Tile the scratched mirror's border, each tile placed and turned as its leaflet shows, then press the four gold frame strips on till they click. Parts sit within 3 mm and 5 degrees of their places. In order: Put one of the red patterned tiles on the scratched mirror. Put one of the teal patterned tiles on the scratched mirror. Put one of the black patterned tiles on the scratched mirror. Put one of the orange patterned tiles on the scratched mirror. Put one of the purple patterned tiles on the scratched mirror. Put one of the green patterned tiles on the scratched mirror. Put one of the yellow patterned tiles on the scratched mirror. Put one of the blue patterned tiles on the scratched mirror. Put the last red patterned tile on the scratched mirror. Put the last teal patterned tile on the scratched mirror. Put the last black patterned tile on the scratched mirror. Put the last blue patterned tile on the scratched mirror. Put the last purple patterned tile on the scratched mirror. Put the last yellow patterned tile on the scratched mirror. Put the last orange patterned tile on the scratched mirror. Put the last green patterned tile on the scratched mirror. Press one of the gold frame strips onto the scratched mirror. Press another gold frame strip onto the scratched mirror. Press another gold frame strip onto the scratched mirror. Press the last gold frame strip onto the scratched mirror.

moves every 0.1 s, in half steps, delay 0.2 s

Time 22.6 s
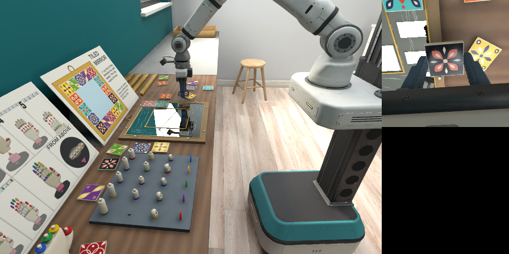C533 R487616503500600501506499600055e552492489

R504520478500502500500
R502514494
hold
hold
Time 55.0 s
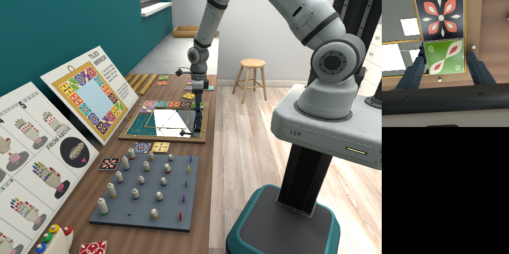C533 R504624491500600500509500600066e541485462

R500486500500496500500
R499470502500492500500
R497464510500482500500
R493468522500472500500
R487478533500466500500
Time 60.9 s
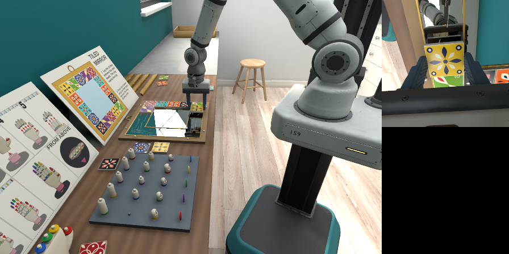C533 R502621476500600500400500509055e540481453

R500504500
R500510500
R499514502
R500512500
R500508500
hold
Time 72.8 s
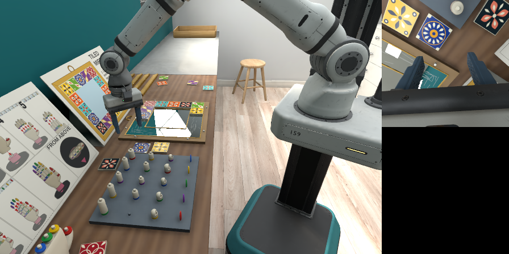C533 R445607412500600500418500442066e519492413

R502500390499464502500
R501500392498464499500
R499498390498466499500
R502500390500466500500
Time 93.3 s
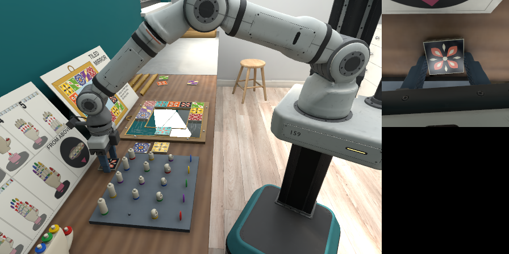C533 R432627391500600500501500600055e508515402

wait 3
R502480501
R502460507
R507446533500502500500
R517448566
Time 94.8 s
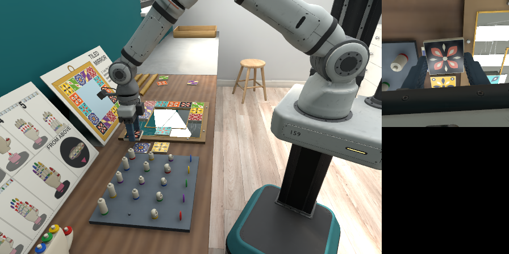C533 R450616419499600500504500600055e518494417

R608498531498502499500
R605498531498504499500
R606498530
R605500529501502498500
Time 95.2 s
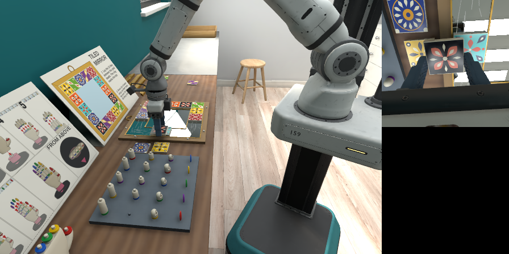C533 R469616425499600500505500600055e527482421

R593510524501502498500
R574520519501502498500
R544524512
R519520505
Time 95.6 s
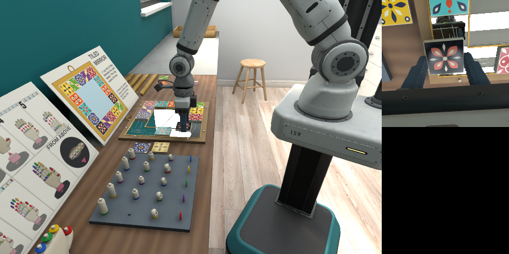C533 R493617432500600500508500600055e535475425

R504512501
hold
hold
hold
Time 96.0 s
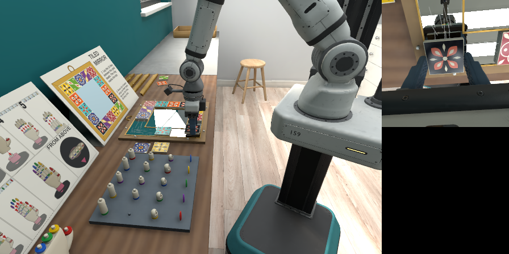C533 R499621434500600500508500600055e534476427

R500502500
R500506500
R500512500
R498514499
R500512500
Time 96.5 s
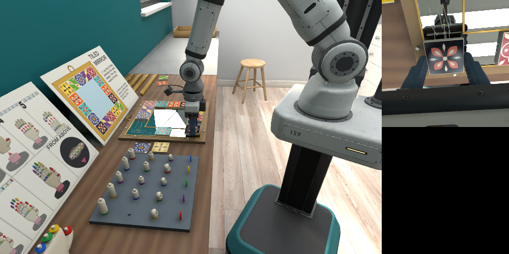C533 R499622434500600500508500600055e533477427

R500508500
hold
hold
hold
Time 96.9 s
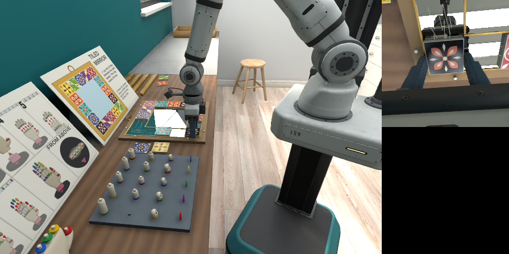C533 R499624434500600500508500600055e532479427

R500500500500500500511
hold
hold
hold
hold
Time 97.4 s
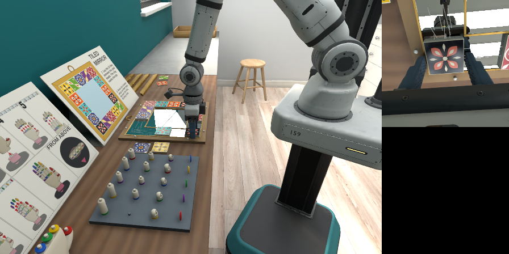C533 R499624434500600500508500600064e532479427

hold
R498482499
R492464497500500500496
R465458486
R435466472
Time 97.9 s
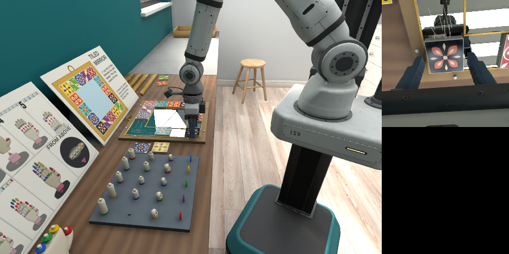C533 R499622434500600500508500600066e532478427

R416480462
R410494460
R405500459500502500500
R405502459
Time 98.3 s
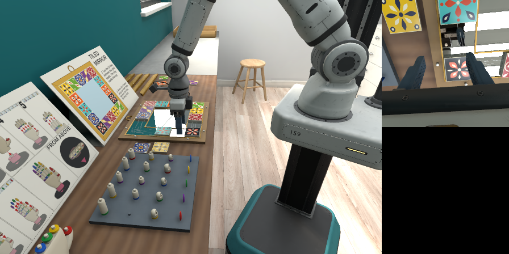C533 R488616429500600500508500600062e533477423

R405500459
R407500460
R414506463
R428512469
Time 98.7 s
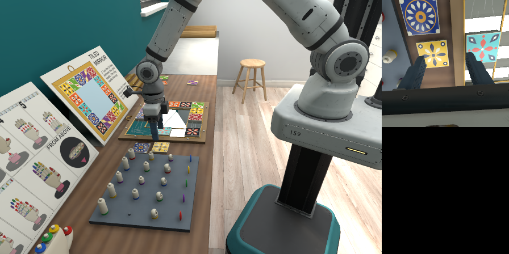C533 R468616420501600500509500600062e525484417

R455518480
R477518490
R492512497
hold
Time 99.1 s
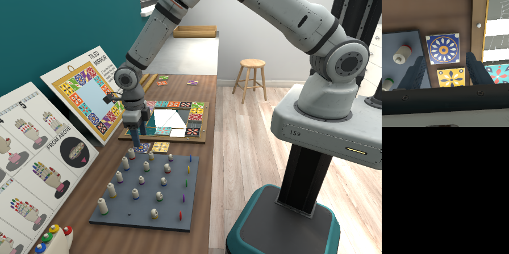C533 R453618414501600500509500600062e518493414

hold
hold
R500514503
R500530503
R500536503
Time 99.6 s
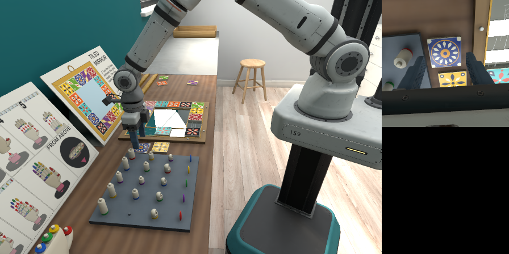C533 R452620413500600500509500600062e517495413

R500528500
R500516500
R500518500
hold
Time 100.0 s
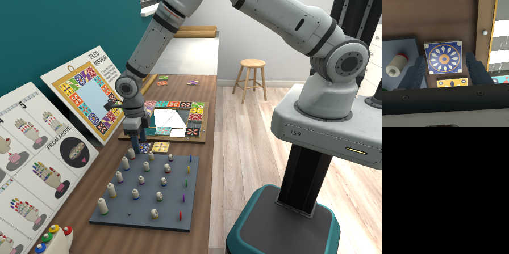C533 R452625413500600500509500600062e515498414

hold
R502508501
R502500501
R502498501
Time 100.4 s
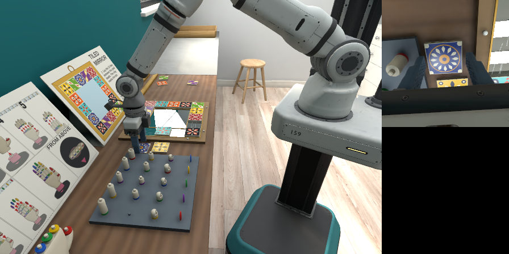C533 R452625413500600498509502600061e515498414

R502500501
R502508501
R500516500
R500518500
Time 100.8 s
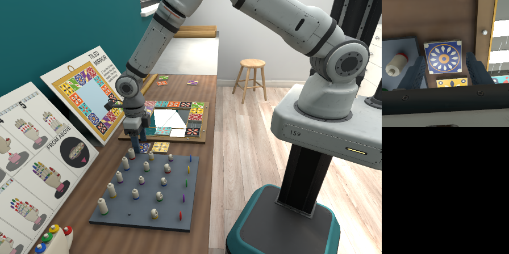C533 R452625414500600499509501600062e515498414

hold
hold
R500508503
R500500503
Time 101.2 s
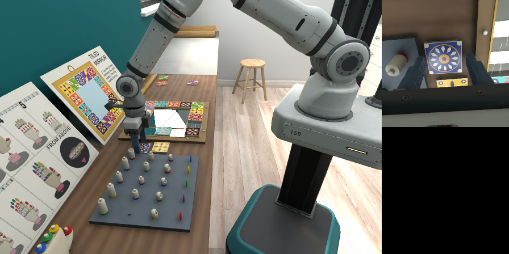C533 R452625414500600498509502600061e515498414

hold
hold
R499508502
R500516500
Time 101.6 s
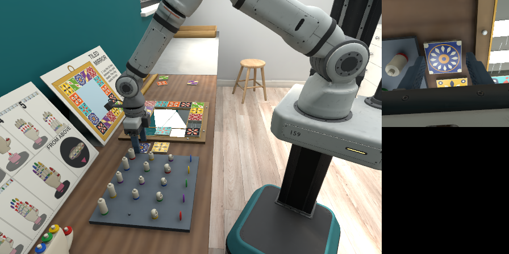C533 R452625414500600499509501600062e515498414

R500518503
hold
hold
R500496503
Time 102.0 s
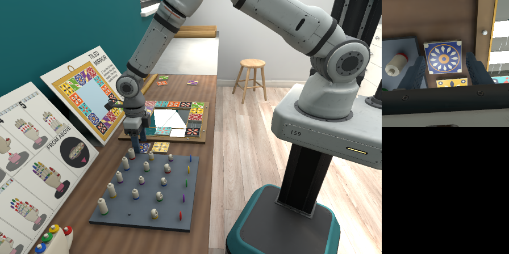C533 R452625414500600499509501600062e515498414

R500478503
R500474500504486501500
R501484498502470501500
R500496500500462500500
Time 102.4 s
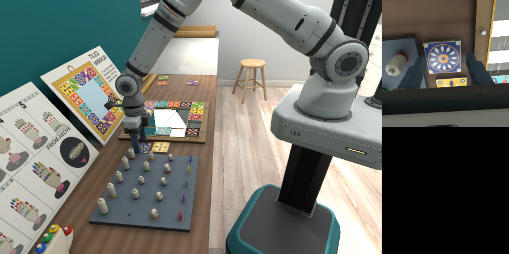C533 R452624414500600499509501600062e516497414

R499498502500462500500
R500496500500460500500
R500496500500460500500
R500498500500460500500
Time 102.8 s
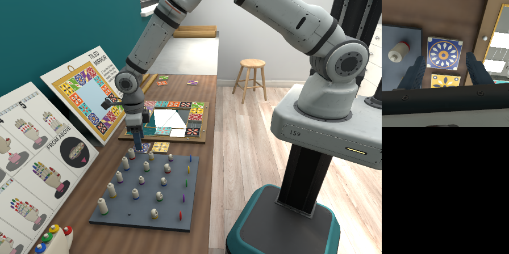C533 R452622414500600500488500599062e517496414

R500498500500462500500
R500498500500462500500
R500496500500462500500
R500496500500460500500
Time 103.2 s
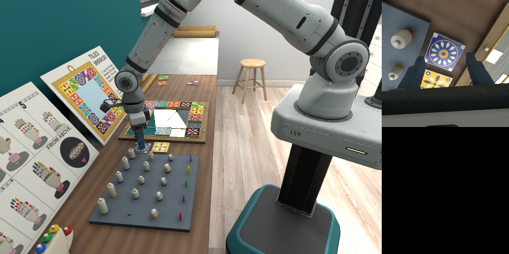C533 R452621414500600500457500590062e517495414

R500498500500460500500
R500500500500462500500
R500498500500462500500
R501498498500462500500
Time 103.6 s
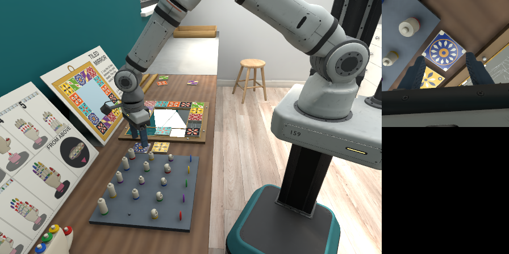C533 R452620414500600500433500575062e517495414

R501498498500460500500
R501498498500460500500
R500498500500462500500
R498498499500462500500
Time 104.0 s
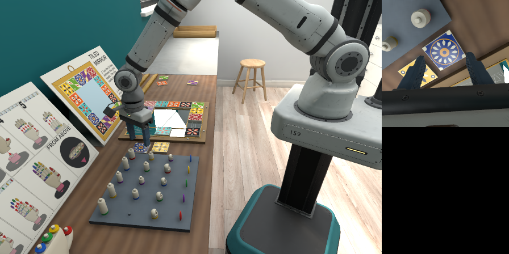C533 R452620414500600500415500553062e517495414

R500500497500462500500
R500500497500464500500
R501500498500470500500
R500500500500478500500
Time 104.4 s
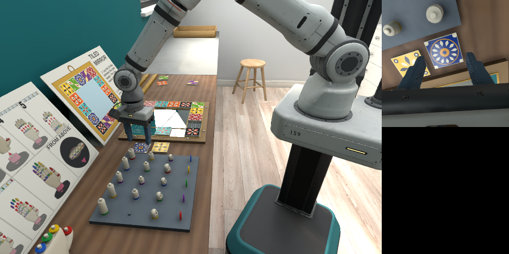C533 R452620413500600500405500530062e517495414

R500500500500486500500
hold
hold
R498514499
